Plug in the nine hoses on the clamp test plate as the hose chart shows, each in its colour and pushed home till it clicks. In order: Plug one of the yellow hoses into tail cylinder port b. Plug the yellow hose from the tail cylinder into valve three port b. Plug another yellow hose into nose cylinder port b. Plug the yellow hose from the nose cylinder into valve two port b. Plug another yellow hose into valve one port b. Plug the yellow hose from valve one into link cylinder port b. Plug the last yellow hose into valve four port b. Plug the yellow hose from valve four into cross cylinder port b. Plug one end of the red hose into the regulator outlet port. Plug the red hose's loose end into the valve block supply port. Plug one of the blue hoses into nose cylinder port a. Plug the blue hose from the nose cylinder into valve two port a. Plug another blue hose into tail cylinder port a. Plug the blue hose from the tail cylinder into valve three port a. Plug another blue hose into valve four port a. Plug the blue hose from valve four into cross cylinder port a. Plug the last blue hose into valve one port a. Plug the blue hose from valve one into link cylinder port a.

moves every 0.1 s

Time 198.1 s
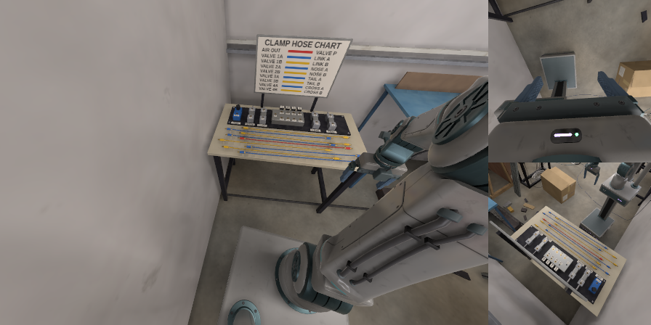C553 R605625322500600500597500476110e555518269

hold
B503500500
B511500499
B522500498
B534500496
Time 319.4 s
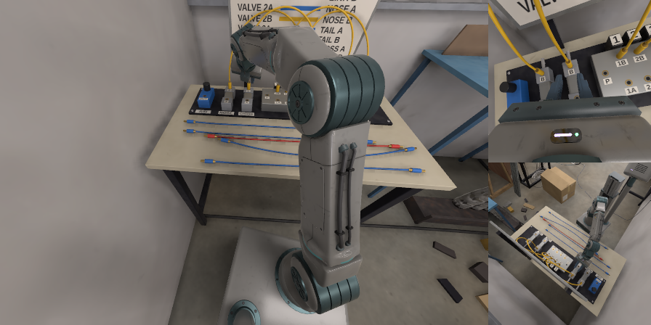C553 R508583424506575566597512478028e533530303

R494488480489510511500
R492490478490511511500
R490492476490511511500
R489495474489510511500
R487498472489510512500
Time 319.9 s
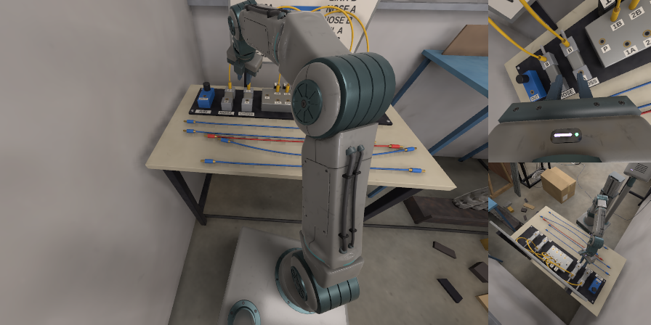C553 R503577411499588548585526454028e533529300

R485499470490511512500
R484501470490511511500
R484503471490510511497
R484503472490510512497
R485503472489510512500
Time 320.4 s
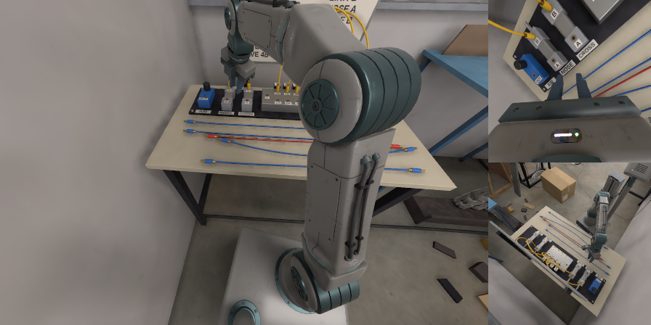C553 R494578395486594532567533433025e534526295

R485503473489510511500
R485503473490510511500
R484503473490511512500
R485503474490511512500
R486505475489510511500
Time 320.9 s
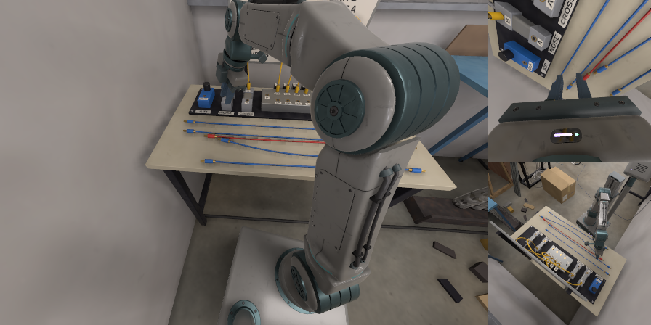C553 R486580381471594519544531416025e536523288

R487507477489510511500
R489510481490510512500
R491512483490510512500
R492515485490511512500
R492518488490511511500
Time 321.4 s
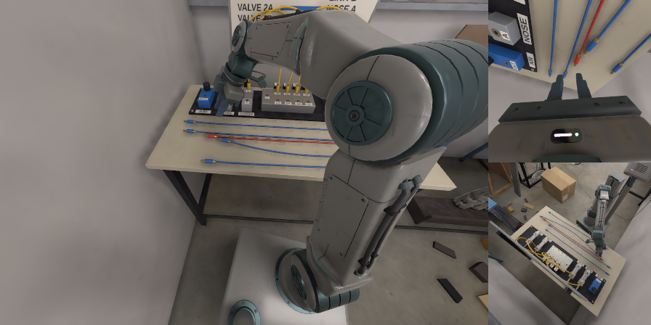C553 R480586370453588509521521404025e539521284

R494520491490510511500
R496522494490510512500
R498524496490510512500
R499524498491509510500
R499520499493507508500
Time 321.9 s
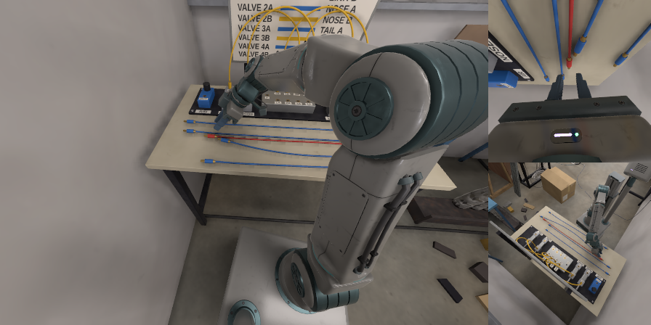C553 R478598367437578504499505400025e540522286

R500513500496505505500
R500506500498502503500
R500503500499501501500
hold
hold
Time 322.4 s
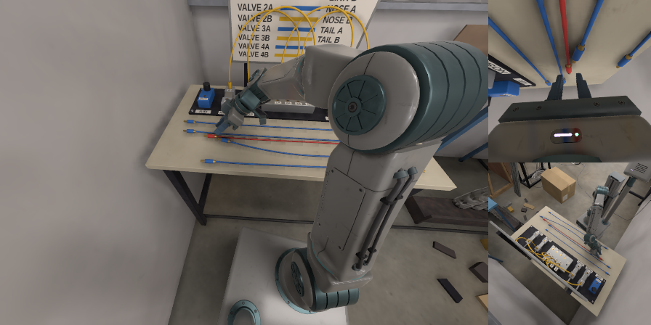C553 R477602367434575504494500400025e541523288

R500500500
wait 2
R505500500500501500500
R510500500500502500500
R510499500
R506499500500501500500
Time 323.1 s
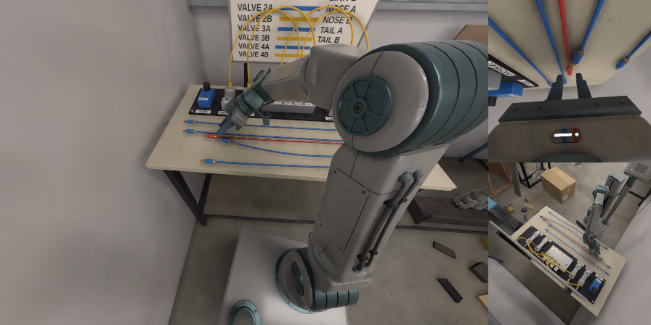C553 R481602367434575505492500400025e542522287

R503500499
R502500499
hold
hold
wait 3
R491502501500500500496
